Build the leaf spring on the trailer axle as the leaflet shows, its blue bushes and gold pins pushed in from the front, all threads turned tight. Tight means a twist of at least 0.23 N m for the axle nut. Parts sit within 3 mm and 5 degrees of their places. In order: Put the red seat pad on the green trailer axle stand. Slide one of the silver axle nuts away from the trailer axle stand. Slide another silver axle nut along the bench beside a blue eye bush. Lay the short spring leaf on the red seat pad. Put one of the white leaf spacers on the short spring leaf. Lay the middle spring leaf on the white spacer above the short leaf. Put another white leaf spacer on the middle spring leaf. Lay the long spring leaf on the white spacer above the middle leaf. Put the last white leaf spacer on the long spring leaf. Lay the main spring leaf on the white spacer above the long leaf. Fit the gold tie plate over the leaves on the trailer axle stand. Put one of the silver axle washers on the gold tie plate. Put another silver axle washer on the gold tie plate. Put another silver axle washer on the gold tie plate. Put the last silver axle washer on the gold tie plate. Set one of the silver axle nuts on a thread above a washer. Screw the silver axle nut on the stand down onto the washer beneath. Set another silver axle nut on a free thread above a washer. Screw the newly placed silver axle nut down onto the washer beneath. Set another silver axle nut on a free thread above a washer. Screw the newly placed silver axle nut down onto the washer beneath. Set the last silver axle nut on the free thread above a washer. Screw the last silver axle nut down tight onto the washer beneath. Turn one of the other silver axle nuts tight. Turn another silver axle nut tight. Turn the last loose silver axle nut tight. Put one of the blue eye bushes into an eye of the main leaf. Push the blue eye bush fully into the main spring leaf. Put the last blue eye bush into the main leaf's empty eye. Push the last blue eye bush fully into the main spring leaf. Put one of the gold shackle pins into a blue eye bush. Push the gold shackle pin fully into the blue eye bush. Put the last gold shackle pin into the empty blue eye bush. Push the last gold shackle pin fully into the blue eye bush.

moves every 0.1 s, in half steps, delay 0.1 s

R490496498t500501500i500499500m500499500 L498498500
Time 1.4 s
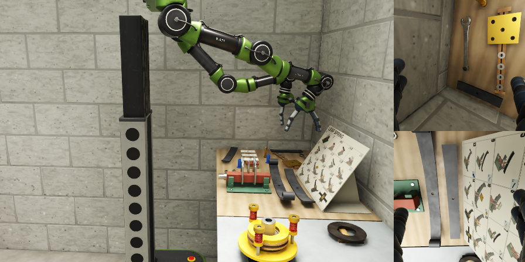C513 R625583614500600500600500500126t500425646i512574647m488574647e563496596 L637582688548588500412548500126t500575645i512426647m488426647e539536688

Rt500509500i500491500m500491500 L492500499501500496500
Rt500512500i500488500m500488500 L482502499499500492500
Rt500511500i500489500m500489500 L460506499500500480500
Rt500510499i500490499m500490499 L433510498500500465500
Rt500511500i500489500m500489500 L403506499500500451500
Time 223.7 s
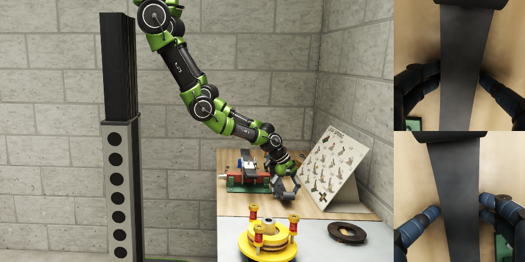C513 R595645565497599485400498509047t500468646i512532647m488532647e503550561 L600645628499599515600502491048t500533646i512469647m488467646e512547647

Rt500505500i500494500m500494500 Lt500495500i500505500m500505500
Rt500505500i500499500m500494500 Lt500495500i500505500m500505500
Rt500508498i500493498m500494498 Lt500500499i500499500m500505500
Rt500523491i500480493m500481494 Lt500498500i500501500m500501500
Rt500536482i500469488m500470489 Lt500483495i500514496m500512497
Rt500539479i500466486m500467487 Lt500468487i500526492m500524493
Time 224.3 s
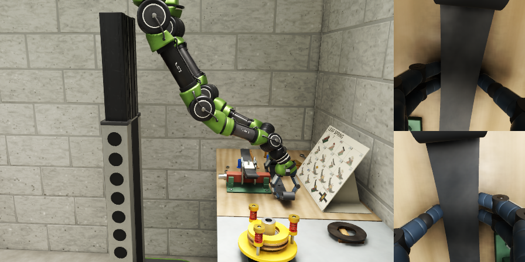C513 R595645565497599485400498509039t500472645i512529647m488529646e503550561 L600645628499599515600502491043t500530646i512470647m488470647e512547647

Ri500466486m500467487 Lt500459479i500534487m500533488
Lt500461480i500534487
Ri500465486 Li500534486
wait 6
R498488500 L498492502
R498478500 L498480502
R498458500 L500460500
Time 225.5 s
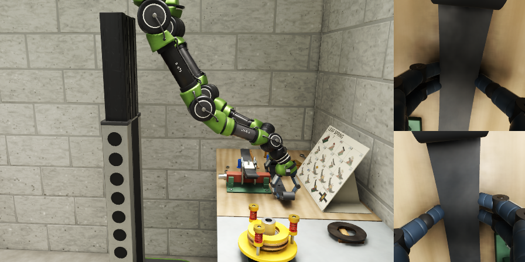C513 R595645565496599486400497509038t500474644i512529647m488529646e503550561 L600646628499599515600503491038t500527644i512472646m488472646e512547647

R500434500 L502434500
R504408498 L504408498500500498500
R510380497 L506380497
R515358494500498500500 L511356493500498500500
R509342493 L505342493500498500500
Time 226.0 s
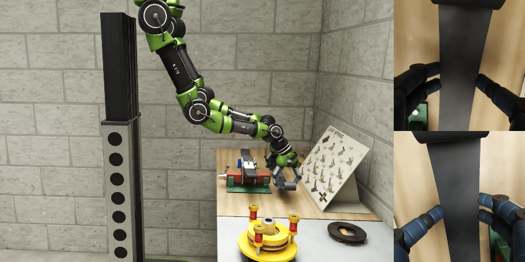C513 R596633565497599485400498509038t500474644i512529647m488529646e497553560 L601633628499599515600502492038t500527644i512472646m488472646e506551649

R479346492500496500500 L473346493500496500500
R438362495 L430362494
R390398497500496500500 L382398496
R355434499 L349434499500498500500
R339468502 L335468501
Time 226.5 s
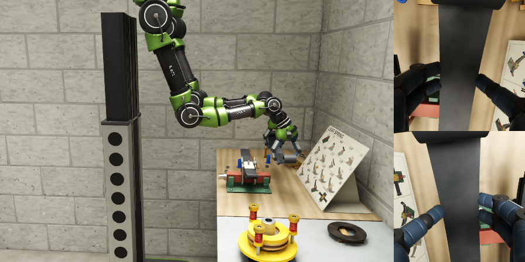C513 R590604563497599486400498507038t500474644i512529647m488529646e488557558 L594605627499599514600502494038t500527644i512472646m488472646e495555652

R344488504500498502500 L341486504500496500500
R377498504 L375496504
R413500502 L411502502
R454500501 L454500501
hold
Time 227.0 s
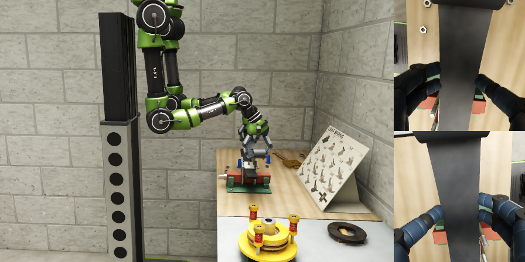C513 R561601564497599486400498505038t500474644i512529647m488529646e462561554 L564601627499599514600501495038t500527644i512472646m488471646e472561660

hold
Rt500537482 Lt500463481m500533487
hold
R494494501
R494500501 L496500502
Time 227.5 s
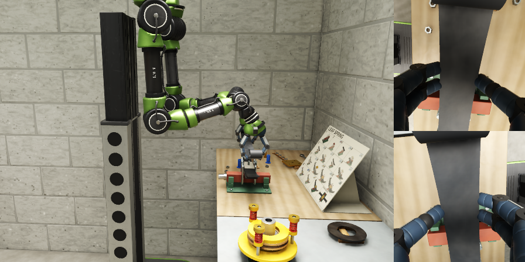C513 R559601564497599485400498505038t500474644i512529647m488529646e460561553 L562602627499599514600502496038t500527644i512472646m488472646e470561661

R496512502 L496512502
R496528502 L498528500
R498542500 L498544500
R496548500 L496548500
R496544500 L496544500
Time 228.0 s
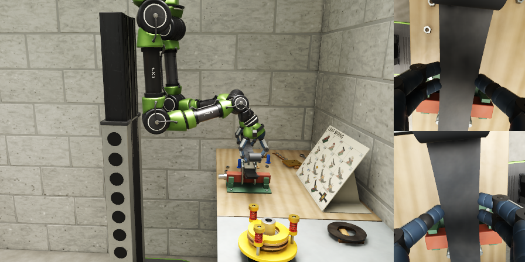C513 R559606564497599485400497506038t500474644i512529647m488529646e459561553 L562606627499599514600502495038t500527644i512472646m488472646e470561661

R496532502 L496530502500500500500
R496518502 L496518502
R498506502 L496508502
hold
L496500500
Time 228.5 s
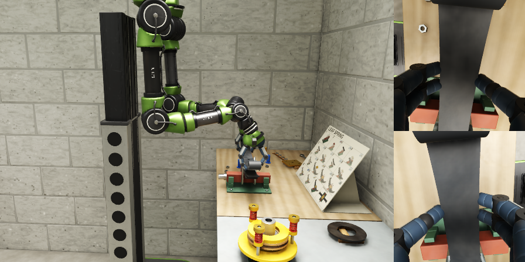C513 R559613564497599485400498506038t500474644i512529647m488529646e458561553 L562613627499599514600502495038t500527644i512472646m488472646e469561661

hold
hold
R496502502 L496500500
R496510500500500502500 L496508500502500502500
R496518500 L496514500
R498518500502500504500 L496516500502500504500
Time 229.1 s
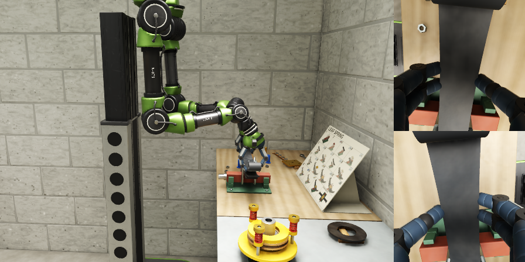C513 R559615564497599485400497506038t500474644i512529647m488529646e458561553 L562615627498599515600502495038t500527644i512472646m488472646e469561661

R496512502 L496512502
hold
R496498502
hold
hold
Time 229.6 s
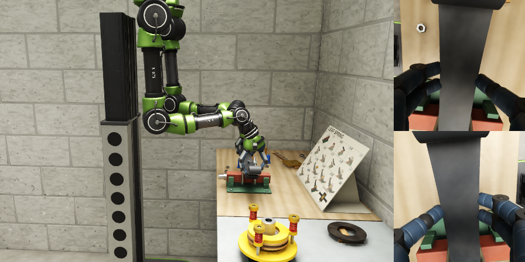C513 R559618564495599486400496506038t500474644i512529647m488529646e459561553 L562618627496599515600504495038t500527644i512472646m488472646e470561661

R496500500t500529488i500473491m500474491 L496502502t500471488i500527490m500526491
Rt500510497i500490498m500491498 Lt500490497i500510498m500509498
Rt500499500i500501500m500501500 Lt500501500i500499500m500499500
Rt500498500i500502500m500502500 Lt500502500i500498500m500498500
Rt500498500i500504500m500504500 L498500500t500502500i500496500m500496500
Rt500497500i500504500m500504500 Lt500503500i500496500m500496500
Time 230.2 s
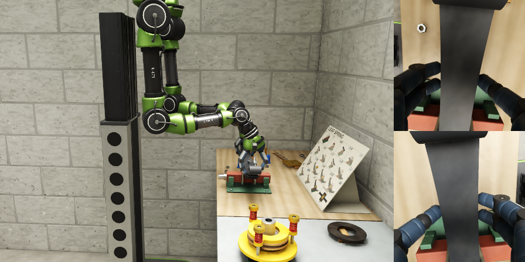C513 R559618564495599486400496505043t500470644i512530647m488530647e459561553 L562618627497599515600504495043t500530644i512470647m488470646e470561661

Rt500495501i500505500m500504500 Lt500505500i500496500m500496500
Rt500495501i500503500 Lt500505501i500497500
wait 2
R498498502
R498492502 L500492500
R498482502 L498480502
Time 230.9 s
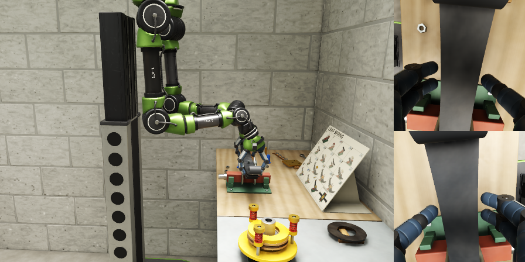C513 R558618563495599486400496506053t500464645i512535647m488534646e459561553 L562618627496599515600504495053t500536645i512466647m488466646e470561661

R498458500 L498450502
R498438500 L498420502
R498432500 L498386500
R498444500t500496500i500504500m500504500 L498366500
R498466500t500487500i500512500m500513500 L498354500
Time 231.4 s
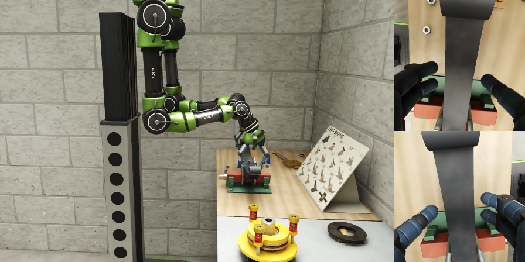C513 R559610564495599486400496505053t500464645i512535647m488534646e460561553 L562607627497599515600504495053t500536645i512466647m488466646e471561661

Rt500480500i500520500m500521500 L498358500
Rt500480500i500520500m500520500 L498384500
L498416500
L498454500
L498478502
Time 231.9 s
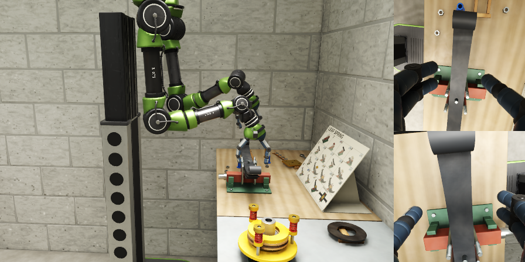C513 R559605564495599486400496505097t500442646i512556647m488556647e460561553 L562581627497599515600504495054t500536645i512465647m488466646e477560657

hold
hold
hold
L498500500
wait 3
R498500502
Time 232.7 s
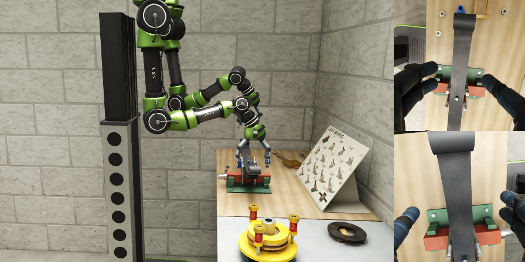C513 R559606564495599486400496506101t500440646i512558647m488558647e460561553 L562578627496599515600504495054t500536645i512465647m488466646e478560657

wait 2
B502501502
B509503508
B520507518
B531512528
B540516537
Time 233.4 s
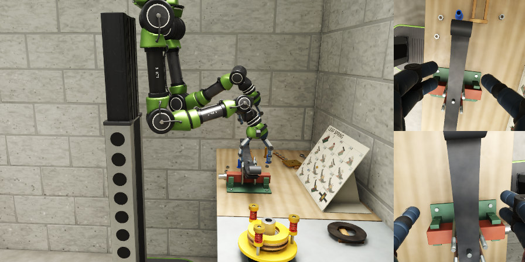C513 R564605568496599486400496502101t500440646i512558647m488558647e465561555 L565577632496599516600504499054t500536645i512465647m488466646e481560658

B548519543
B553521548
B555522551
B555523552
L492496500 B554522550
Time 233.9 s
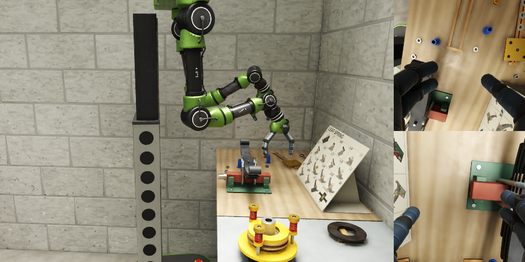C513 R596606599497599485401495486101t500440646i512558647m488558647e498561568 L587578662493599514599505515054t500536645i512465647m488466646e497560673

R492496499 B550521547
B544518542
B537515535
B528510526
B518506516
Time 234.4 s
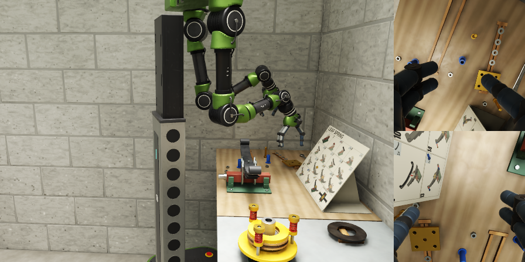C513 R619606632500599485404495471101t500440646i512558647m488558647e528561587 L601578693491599513595505530054t500536645i512465647m488466646e510560690

hold
hold
hold
hold
hold
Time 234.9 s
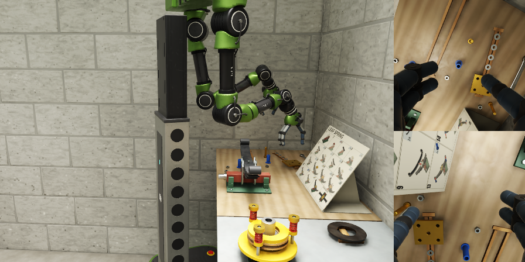C513 R621605635500599485405496469101t500440646i512558647m488558647e533561590 L601578695491599513595504531054t500536645i512465647m488466646e512560693

hold
hold
hold
hold
R496498500
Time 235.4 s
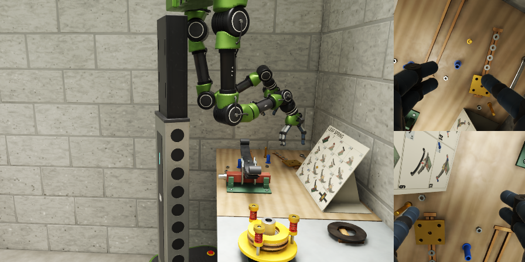C513 R622606636500599485405495470101t500440646i512558647m488558647e533561591 L602578696491599513595505531054t500536645i512465647m488466646e513560693

R502506513 L496498498
R511518531504502500500
R524536562506506501500
R536552591511508501500
R544564615513510500500
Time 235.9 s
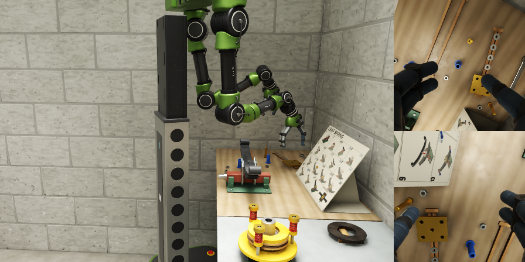C513 R624609641499599487404496471101t500440646i512558647m488558647e536561593 L602578696491599513595504531054t500536645i512465647m488466646e513560693

R545572625514510498500
R544572627514510498500
R542568619513510500500
R534552594513508500500
R524536567509506500500
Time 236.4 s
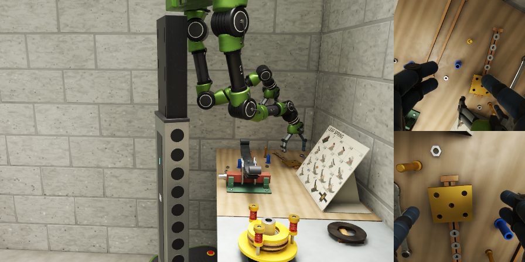C513 R633624667498600496402497478101t500440646i512558647m488558647e552558607 L602578696491599513595504531054t500536645i512465647m488466646e513560693

R511518535
R503506515
hold
hold
hold
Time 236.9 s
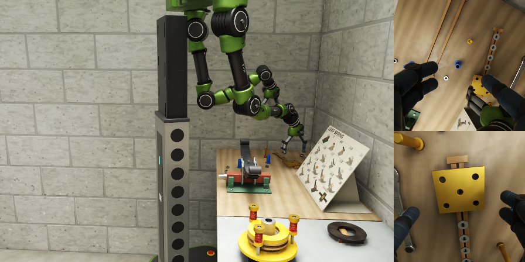C513 R636628674498600499402498480101t500440646i512558647m488558647e557555613 L602578696491599513595504531054t500536645i512465647m488466646e513560693

hold
R498514499
R498530499
R496554500503500499500
R494568499503502499500
R494572499
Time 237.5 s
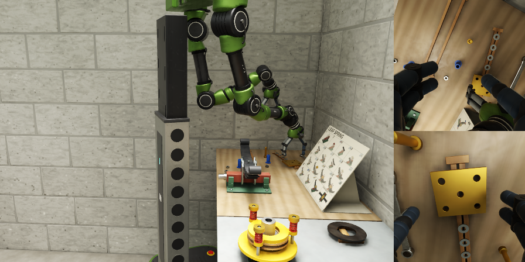C513 R636632674498600499402498480101t500440646i512558647m488558647e558554614 L602578696491599513595504531054t500536645i512465647m488466646e513560693

R495562497
R498544499
R498528499
R498514499
hold
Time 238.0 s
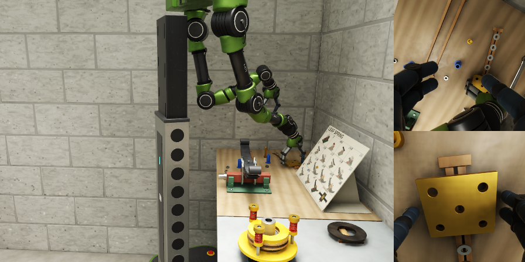C513 R635644674498600500402498481101t500440646i512558647m488558647e561553617 L602578696491599513595504531054t500536645i512465647m488466646e513560693

R498500499
Rt500504500i500497500m500496500
Rt500505500i500496500m500495500
hold
Rt500505500i500496500m500495500
Rt500505500i500496500m500495500
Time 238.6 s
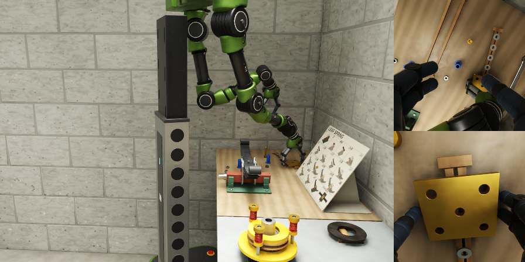C513 R635645674498600500402498481092t500445646i512555647m488554647e561552617 L602578696491599513595504531054t500536645i512465647m488466646e513560693

Rt500505500i500496500m500495500
Rt500499500i500496500m500500501
Rt500501500i500501500m500499500
Rt500514500i500491500m500489500
Rt500528498i500481500m500479499
Rt500537494i500472498m500472498
Rt500535494m500471497
Rt500536494i500471497m500469497
Rt500535494
hold
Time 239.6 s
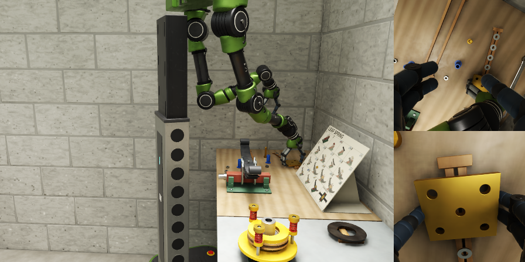C513 R635645674498600500402498481083t500451645i512551647m488551647e561552617 L602578696491599513595504531054t500536645i512465647m488466646e513560693

hold
R498486499
R496470498
R491442491
R481416481
R457400457500504500500
R437396435500506500500
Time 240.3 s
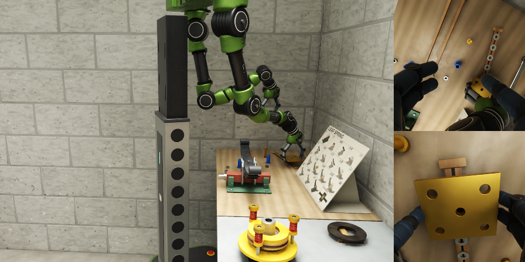C513 R634636672499600500402499481083t500451645i512551647m488551647e557555613 L602578696491599513595504531054t500536645i512465647m488466646e513560693

R416400414500508500500
R408404405500508500500
R401410396500510500500
R397418395499510502500
R394426391499510502500
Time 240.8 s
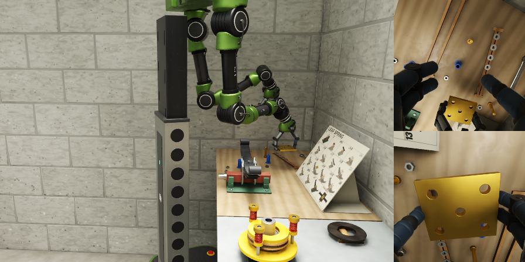C513 R616616654499600501401499487083t500451645i512551647m488551647e538561595 L602578696491599513595504531054t500536645i512465647m488466646e513560693

R393432390499510502500
R392442387500510500500
R388452386500510500500
R386464382500512500500
R384474381497512501500
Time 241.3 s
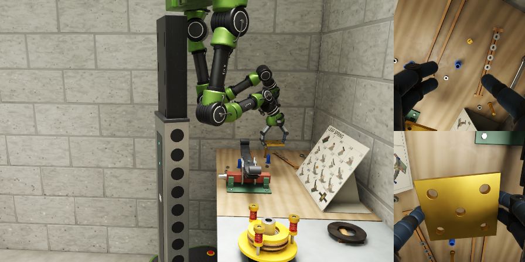C513 R594604630499600501400499494083t500451645i512551647m488551647e515558574 L602578696491599513595504531054t500536645i512465647m488466646e513560693

R384486381497512501500
R386496382497510501500
R388504386500510500500
R395508394500510500500
R414508415500508500500
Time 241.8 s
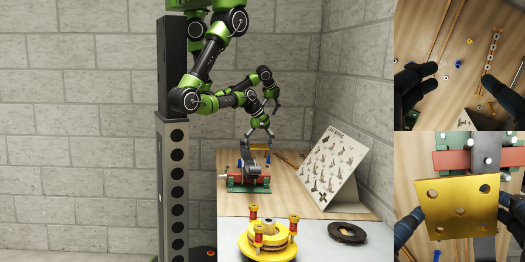C513 R571603605499600501400499502083t500451645i512551647m488551647e487542555 L602578696491599513595504531054t500536645i512465647m488466646e513560693

R438506441500506500500
R466502469
hold
R496498498
hold
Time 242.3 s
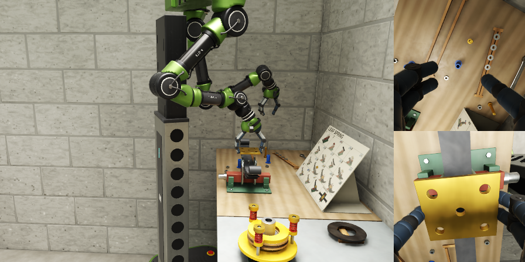C513 R561604595499600501400499505083t500451645i512551647m488551647e469528557 L602578696491599513595504531054t500536645i512465647m488466646e513560693

hold
hold
R498508499
R497520501
R497538501
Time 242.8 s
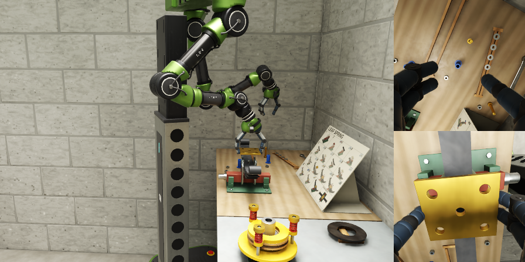C513 R561605595499600501400499505083t500451645i512551647m488551647e469528557 L602578696491599513595504531054t500536645i512465647m488466646e513560693

R497548501
R498542499
R498526499
R499510502
R497504501
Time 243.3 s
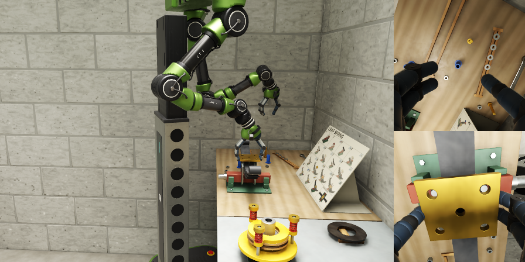C513 R561613595499600501400499505083t500451645i512551647m488551647e471530558 L602578696491599513595504531054t500536645i512465647m488466646e513560693

hold
hold
hold
R498500499
R498506499
R498516499
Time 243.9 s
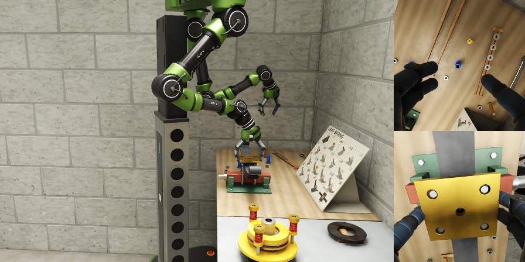C513 R561614595499600501400499505083t500451645i512551647m488551647e471530558 L602578696491599513595504531054t500536645i512465647m488466646e513560693

R498522499
R498522499
R498516499
R498510499
hold
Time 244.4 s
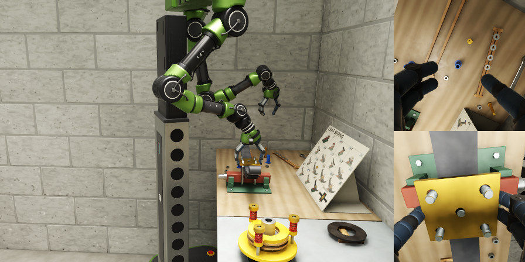C513 R561618595499600501400499505083t500451645i512551647m488551647e472532559 L602578696491599513595504531054t500536645i512465647m488466646e513560693

hold
hold
R498500499t500518499i500485500m500484500 Lt500492500i500508500m500508500
Rt500501500i500500501m500500501 Lt500488500i500512500m500512500
Rt500499500i500501500m500501500 Lt500488500i500512500m500512500
Rt500497500i500502500m500502500 Lt500496499i500503499m500503499
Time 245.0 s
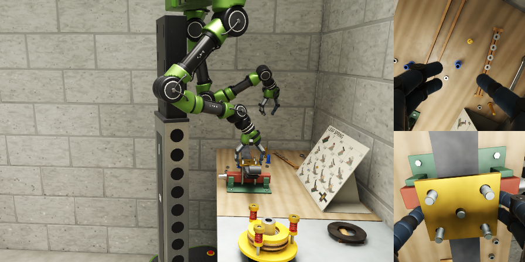C513 R561618595499600501400499505086t500449645i512553647m488553647e472532559 L602578696491599513595504531037t500528646i512473647m488474646e513560693

Rt500497500i500503500m500503500 Lt500483494i500513496m500512496
Rt500491500i500508500m500508500 Lt500497500i500502500m500502500
R497500501t500491500 Lt500484495i500513497m500512497
Rt500494500i500503499m500503499 Lt500505503i500498502m500498502
Lt500493498i500506499m500506499
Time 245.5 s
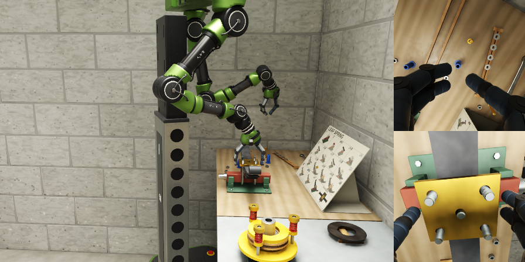C513 R561619595499600501400499505103t500440645i512560647m488560647e472532559 L602578696491599513595504531012t500514642i512485645m488484644e513560693

Ri500499500m500499500 Lt500508503i500495502m500495502
R498496499
R497488501
R499468502 Lm500498501
R499444502
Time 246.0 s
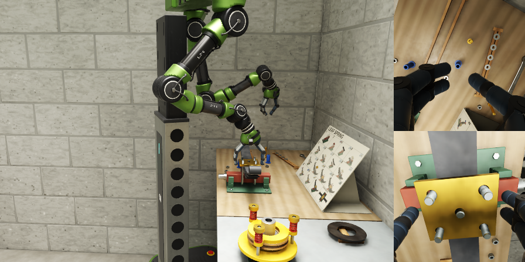C513 R560618595499600501400499505103t500439645i512559647m488559647e472532559 L602578696491599513595504531023t500520645i512481646m488480646e513560693

R500432500
R500436500
R498454499
hold
hold
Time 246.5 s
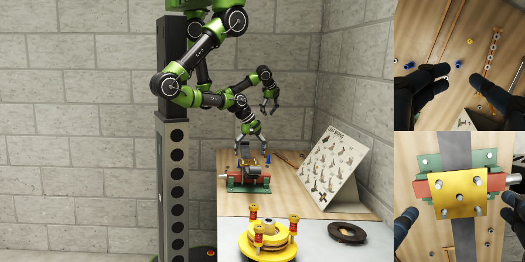C513 R560606595499600501400499505103t500439645i512559647m488559647e469529558 L602578696491599513595504531024t500521645i512481646m488480647e513560693

hold
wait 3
R501500503 L499500502
hold
hold
hold
